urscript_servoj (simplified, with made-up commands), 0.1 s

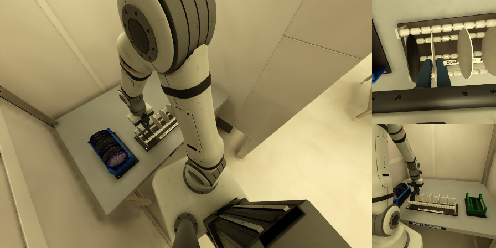R joints -22 12 132 0 37 3, 402 139 119, 0 0 -100, 32 -95 0, 9. Torso joints 484. Camera -14 118 682, 48 -25 -84, -46 -89 0
servoj([-0.3869, 0.2100, 2.2981, 0.0001, 0.6372, 0.0590])
rq_move(235)
set_torso([0.484])

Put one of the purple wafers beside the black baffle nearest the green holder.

servoj([-0.3874, 0.1997, 2.2941, -0.0009, 0.6514, 0.0608])
rq_move(233)
